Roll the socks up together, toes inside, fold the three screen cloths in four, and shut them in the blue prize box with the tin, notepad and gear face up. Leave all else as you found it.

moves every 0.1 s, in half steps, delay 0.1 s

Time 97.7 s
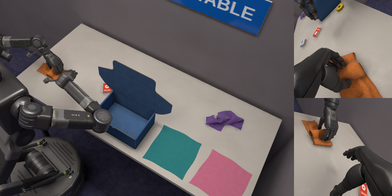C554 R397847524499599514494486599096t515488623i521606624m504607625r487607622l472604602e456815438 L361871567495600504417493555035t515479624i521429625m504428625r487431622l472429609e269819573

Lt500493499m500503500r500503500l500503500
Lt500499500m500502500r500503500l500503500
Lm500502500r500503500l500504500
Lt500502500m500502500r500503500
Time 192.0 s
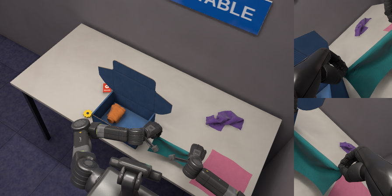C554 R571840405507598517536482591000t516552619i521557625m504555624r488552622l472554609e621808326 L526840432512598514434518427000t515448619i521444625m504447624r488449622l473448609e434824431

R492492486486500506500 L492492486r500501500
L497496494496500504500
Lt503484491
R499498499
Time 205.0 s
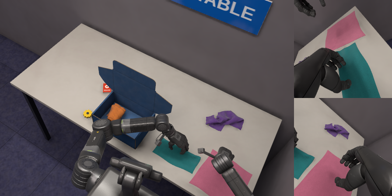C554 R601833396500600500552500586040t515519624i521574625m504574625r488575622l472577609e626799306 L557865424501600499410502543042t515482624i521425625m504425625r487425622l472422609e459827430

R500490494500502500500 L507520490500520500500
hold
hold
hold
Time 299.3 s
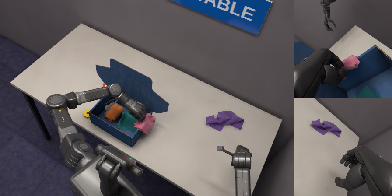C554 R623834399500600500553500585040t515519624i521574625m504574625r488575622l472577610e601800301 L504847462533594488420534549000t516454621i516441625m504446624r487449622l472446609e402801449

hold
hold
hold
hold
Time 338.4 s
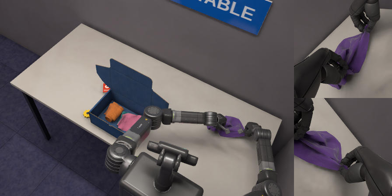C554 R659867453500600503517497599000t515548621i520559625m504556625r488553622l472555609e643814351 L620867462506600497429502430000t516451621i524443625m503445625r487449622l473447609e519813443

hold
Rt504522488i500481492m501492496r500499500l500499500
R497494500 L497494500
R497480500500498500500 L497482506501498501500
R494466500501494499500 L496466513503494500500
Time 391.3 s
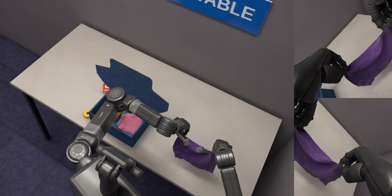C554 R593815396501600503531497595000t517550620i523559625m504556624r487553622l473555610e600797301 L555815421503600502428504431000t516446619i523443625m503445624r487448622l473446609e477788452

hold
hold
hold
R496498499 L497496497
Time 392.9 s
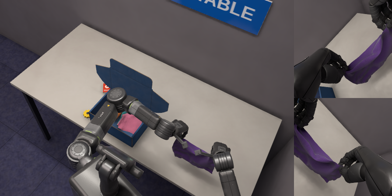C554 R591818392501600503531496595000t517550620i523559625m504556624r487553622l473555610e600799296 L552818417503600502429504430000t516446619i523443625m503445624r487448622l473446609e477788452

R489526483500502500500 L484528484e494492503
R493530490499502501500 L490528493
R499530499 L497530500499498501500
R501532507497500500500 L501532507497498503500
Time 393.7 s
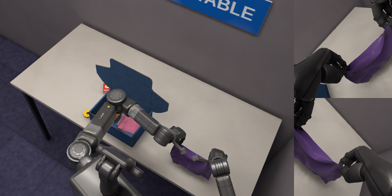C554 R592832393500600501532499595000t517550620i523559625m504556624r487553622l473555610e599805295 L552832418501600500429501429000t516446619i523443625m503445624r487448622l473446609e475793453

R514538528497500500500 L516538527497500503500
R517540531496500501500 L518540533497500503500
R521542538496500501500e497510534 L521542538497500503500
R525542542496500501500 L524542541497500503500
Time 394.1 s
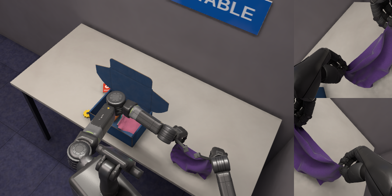C554 R596841400499600497532503595000t517550620i523559625m504556624r487553622l473555610e598808301 L556841424498600498429497429000t516446619i523443625m503445624r487448622l473446609e474797453

R526540545497500500500 L524544544496500501500
R526542545497500500500 L526542545496500501500
R526540545 L526542545
R527540544499500499500 L527540544
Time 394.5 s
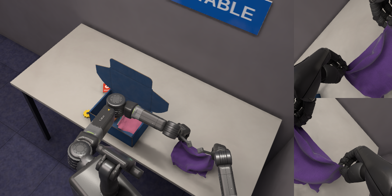C554 R602850409498600495532505595000t517550620i523559625m504556624r487553622l473555610e596811311 L562850434496600495429494430000t516446619i523443625m503445624r487448622l473446609e474802452

R527540544499500499500 L527540544500500500500
R527540544 L527538544
R525538542500500500500 L527536544500500500500
R524534541 L524534541
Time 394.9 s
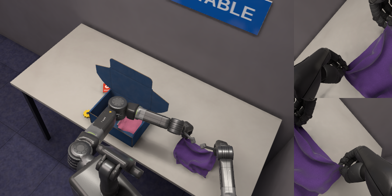C554 R608859419498600494532507595000t517550620i523559625m504556624r487553622l473555610e593813321 L568859443495600495429493430000t516446619i523443625m503445624r487448622l473446609e476806450

R521530538 L523530540
R521526535 L520528537
R520524534 L520526534
R520522531 L520522531
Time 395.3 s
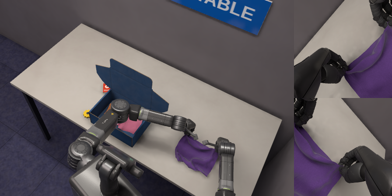C554 R612865426498600494532507595000t517550620i523559625m504556624r487553622l473555610e589814330 L573865451495600495429493430000t516446619i523443625m503445624r487448622l473446609e479808448

R518520530503502497500 L518520530503500497500
R516516527 L514518525
R513514521504500499500 L511516523503500497500
R511512520504500499500 L510514518504500496500
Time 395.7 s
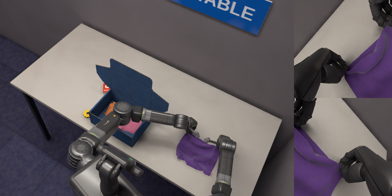C554 R616869432498600495532505594000t517550620i523559625m504556624r487553622l473555610e585815337 L576869457496600496429494430000t516446619i523443625m503445624r487448622l473446609e481810446

R510512516506500497500 L510512516504500496500
R508510514506500497500 L508510514504498496500
R507510510506500497500 L507508513504498496500
R506508508506500497500 L506508508504500496500
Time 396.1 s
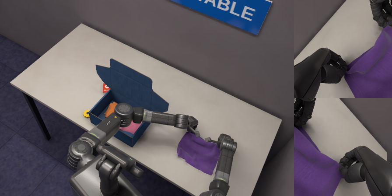C554 R618872436500600499532501595000t517550620i523559625m504556624r487553622l473555610e582815341 L579872460499600499429498429000t516446619i523443625m503445624r487448622l473446609e482812445

L501504504
hold
hold
R499498499
hold
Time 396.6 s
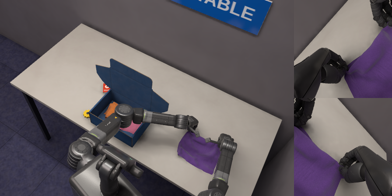C554 R619873437500600500532500595000t517550620i523559625m504556624r487553622l473555610e582816342 L579873461500600500429500429000t516446619i523443625m503445624r487448622l473446609e482812445

hold
L500498500
R499502499 L501502501501500499500
R500508503503500500500 L501508501503500497500t503484491
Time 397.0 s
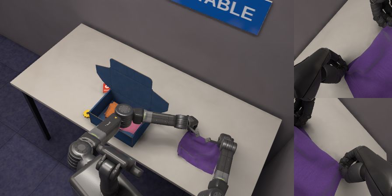C554 R619873437500600500532500595000t517550620i523559625m504556624r487553622l473555610e581816342 L579873461500600500429500429000t516446619i523443625m503445624r487448622l473446609e483812444

R501506504t501512494i497486495m500495499r500501500l500501500 L500508503t502491495i497513495m501505498r500499500l500499500
R501502504t499497501i497494498m500501500r500505500l500505500 L501502504t500507502i498505498m501500500r500496500l499495500
R501500504501500499500t498486504i498499500m500504501r500506500l500506500 L503498506t499519505i499499500m501496501r500493500l500494500
R501500504t499484504i499500500r500505500l500506500 L503498506t499519505i498499500l500495500
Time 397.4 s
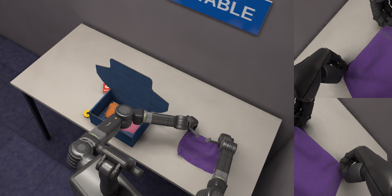C554 R619874438500600501532499595000t516548621i522560625m504556624r487556622l473558610e580816344 L580874462501600501429501429000t516449619i522442625m504445624r487445622l472443609e483813444

R503498503t499482503i499504500m500506501r500505500l500506500 L503498506t499522505i498494501m500492501r500493500l500493500
R501498501t499488502i500503500m500503501r500503500l500503500 L501498504t500508502i499495501m500496501r500497500l500497500
R500498503t499487501i500505500m500505500r500505500l500505500 L501498504t500507500i499491500m500493500r500494500l500494500e506494500
R501500504i500503500m500503500l500503500 L501500504t500503500i500495500m500498500r500498500l500498500e504494499
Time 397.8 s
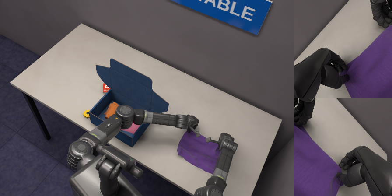C554 R620874439500600502532498595016t515531624i521562625m504562625r487562622l473564610e579815346 L581874464501600501429501429015t515468625i521438626m504438626r487438622l472436609e484812444

R503500503t500488500i500505500m500505500r500506500l500505500 L501500504t500507500i500494500m500495500r500494500l500494500
R501500501t500491500i500503500m500503500r500503500 L501500504i501499500m500498500r500497500l500497500
R501500501t500491500i500505500m500505500r500505500l500505500 L501500504t500509500i501496500m500495500r500494500l500494500
R501500501t500493500i500504500m500504500r500504500l500504500 L501500504t499506500i500499500m500498500r500498500l500498500
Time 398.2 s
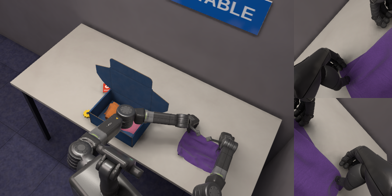C554 R621874440501600502532498595031t515521624i521567625m504567625r487567622l473570610e577814349 L581874465501600501429501429026t516474624i521433625m504434625r487433622l472431609e485812443

R501500501t500492500i500506500m500505500r500506500l500505500 L501500504t499510500i500495500m500494500r500494500l500494500
R500500503m500504500l500504500 L501500504501500499500t499507500i500497500m500497500r500497500l500497500
R503500503t500493500i500505500m500505500r500505500l500505500 L501500504t499510499i500494500m500494500r500494500l500494500
R503500503i500504500m500505500r500504500l500505500 L501500501t500506500i500497500m500497500r500497500l500497500
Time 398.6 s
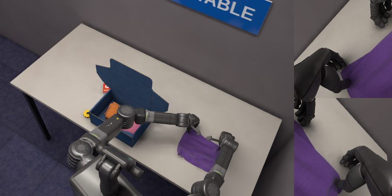C554 R621874441500600502532498595044t515514624i521573625m504573625r487574622l473575610e575812353 L582874466501600501429502429039t515482624i521428625m504428625r487427622l472426609e485812443

R501500501t499494500i500505500m500505500r500505500l500505500 L501498501t500508500i500494500m500494500r500495500l500494500
R500500500i500504500m500504500r500504500l500504500 L501498501i500496500m500496500l500496500
R499500499t499494500i500506500m500505500r500505500l500505500 L503498503t500509500i500493500m500493500r500493500l500494500
R499498499i500504500 Ll500495500
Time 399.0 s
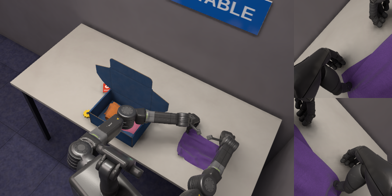C554 R622874442500600502532498595055t515509624i521579625m504579625r487579622l473582610e571809357 L582875467501600501429502429053t515489624i521422625m504422625r487422622l472419609e486812442

R500490497t499497500e507502493 L500490500i500497500
R499480496t499499500e524510473 L499480496t500502500
R496468490t500503500r500501500e540512455 L496466493t500497500
R493460487t500505500 L496460487t500495501
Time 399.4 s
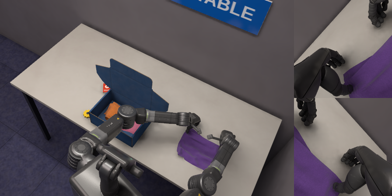C554 R622872443501600502532498595061t514506624i521582625m504582625r487582622l472585610e576810352 L582872467501600501429502429062t515495624i521418625m504418625r487417622l472415609e485811443

R491460483 L493460484t500494501
R490464482 L490466484
R490470479 L487470484t500498500
R487476476500502500500 L487476479500498500500
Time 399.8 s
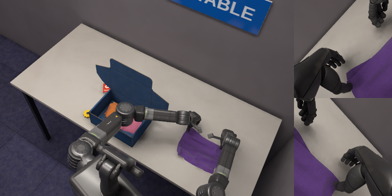C554 R621865440501600502532498595057t515510624i521582625m504582625r487583622l472585610e583811343 L581865464502600502429502429056t515489625i521418625m504418625r487417622l472415609e483808446

R484480470500504500500 L482480473500496500500
R483480463 L479482467
R479482456500502500500 L475482460500498500500e483492511
R477484452501504501500 L470484456500498500500e483492511
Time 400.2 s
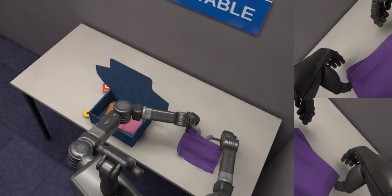C554 R618861433501600502534498594057t515510624i521582625m504582625r487583622l472585610e589812332 L578861458502600502431503428056t515489625i521418625m504418625r487417622l472415609e480807448

R474486446 L465486451499496501500e480496511
R472488441499502501500 L462488448e482502510
R470492436499502501500 L460492443499498501500e483504509
R470492439 L462494445500498500500e484504507
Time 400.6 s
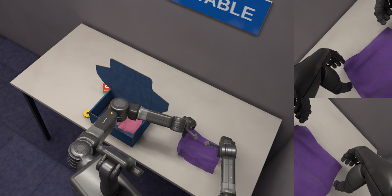C554 R613859422501600502536497593057t515510624i521582625m504582625r487583622l472585610e593814318 L571859448502600501432502426056t515489625i521418625m504418625r487417622l472415609e475807450

R479496459500502500500 L475496463
hold
hold
L499500501
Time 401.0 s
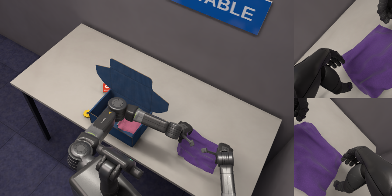C554 R610859415501600503538497593057t515510624i521582625m504582625r487583622l472585610e595815313 L567858442502600502433503426056t515489625i521418625m504418625r487417622l472415609e474807451

hold
hold
R504516510500498500500 L503516508
R511536523 L510538518
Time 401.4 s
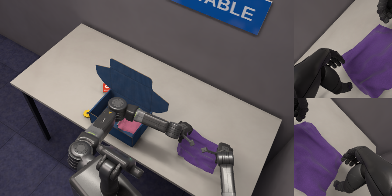C554 R610859416501600502537497593057t515510624i521582625m504582625r487583622l472585610e594815314 L567859442502600502433502426056t515489625i521418625m504418625r487417622l472415609e474807451

R513548530499496501500 L513548521
R511542525 L513540518
R509534517501496499500 L507534513
R506526511 L503526508
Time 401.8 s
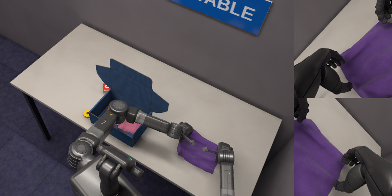C554 R613868421500600502535498594057t515510624i521582625m504582625r487583622l472585610e591818320 L570868447501600501433502426056t515489625i521418625m504418625r487417622l472415609e476812449

R501520507 L501520504
R500518503 L500518503
R500516500 L501516501
R499512501 L500512500
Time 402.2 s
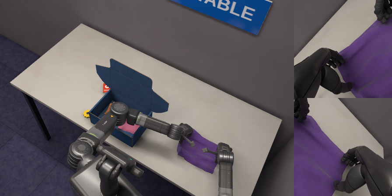C554 R614873422501600502534498594057t515510624i521582625m504582625r487583622l472585610e590820322 L570873448501600501433502426056t515489625i521418625m504418625r487417622l472415609e476814448

R499508501 L500508500
L497504500
R499502499 L497502500e503496500
Rt501501501
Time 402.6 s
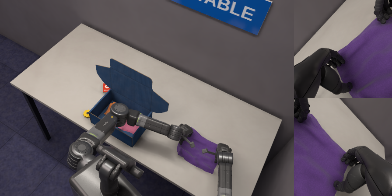C554 R614874423501600503534497594057t515510624i521582625m504582625r487583622l472585610e590821322 L570874448502600501433502426056t515489624i521418625m504418625r487417622l472415609e476814448

Rt501505500i500498500m500499500r500495500l500496500 Lt500499500i500501500m500501500r500504500l500504500
Rt501515499i500493500m500496500r500494500l500494500 Lt501488499i500506499m500503499r500506500l500507500
Rt502525496i500488499m500494499 Lt501477497i500512499m500506499
Rt502525495i500487498m500492498r500495500l500496499 Lt502471494i499515498m500508498r500504500l500504500
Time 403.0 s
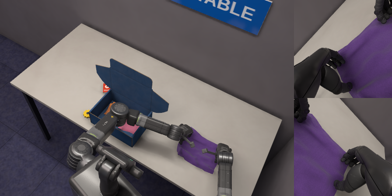C554 R614874423501600502534498594045t515519624i521577625m504580625r487578622l473580610e590820322 L570874448501600501433502426048t515484624i521422625m504420625r487421622l472420609e476814448

Rt501516497i500490498m500492499r500493500l500494500 Lt502476494i499514498m500510499r500506500l500505500
Rt500503500i500495499m500494500r500492500l500492500 Lt501491498i500508499m500508500r500509499l500508500
Rt499495502i500498501m500496501r500493500l500493500 Lt499503502i500502501m500506501r500509499l500508500
Rt499493503i500500501r500494500l500494500 L499498499t499508503r500508500l500508500
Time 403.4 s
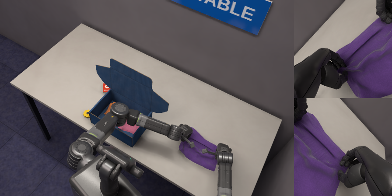C554 R614875423501600503534497594016t516537621i521566623m504571624r487570622l472572609e590821322 L570875448501600501433502426010t517458619i521437623m504431624r487430622l472428609e476814448

Rt499494502m500498501l500496500 Lt499507503m500503501r500506500l501506500
Rt500495502i500501501m500499501l500498500 Lt499506502i500499500m500501500r500503500l500503500
Rt500493501i500504501m500502501r500504500l500504500 Lt499509502i501495501m500497501r500496500l500496500
Rt500490502i500507501m500505501r500508500l500509500 Lt499513502i501491501m500493501r500490500l500490500
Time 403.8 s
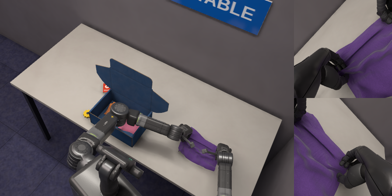C554 R614875423501600503534497594023t516530623i521567625m504569625r487565622l472567609e590821322 L570875448502600502433502426017t516467623i520436624m504433625r487436621l472434609e476814448

Rt499489501i500507500m500506500r500509500l500509500 Lt499514502i500491501m500492501r500489500l500489500
Rt499490501i500505500m500505500 Lt500512501i500494500m500494500r500493500
Rt500491500m500504500 Lt500510501
Rt500492500m500501500 Lt500509501
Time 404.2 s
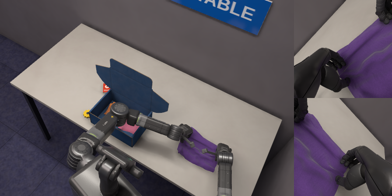C554 R614874423501600503534497594038t515522624i521574625m504575625r487575622l472577609e590820322 L570874448502600501433502426038t515478624i521426625m504425625r487425622l472423609e476814448

hold
Rt500500501m500501500r500496500l500497500 Lt500499500r500504500l500504500
Rt501513499i500494499m500498500r500495500l500495500 Lt501487498i500505499m500503499r500505500l500506500
Rt502525495i500488498m500494499 Lt502476494i500511498m500506498
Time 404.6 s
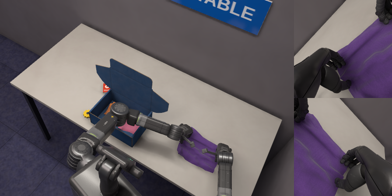C554 R614874423501600502534498594042t515518624i521574625m504576625r487573622l472575609e590820322 L570874448502600501433502426042t514482624i521426625m504425625r487427622l472425609e476814448

Rt503534489i499483496m500491498 Lt503467490i499516497m500508498r500502500
Rt502522492m500492498r500496500l500496500 Lt500508502i500497501m500500501r500498500l501497500
Rt500504500i500496500m500495500r500495500l500495500
Rt499494504i500500501r500494500l500494500 Li501489502m500496502l500498500
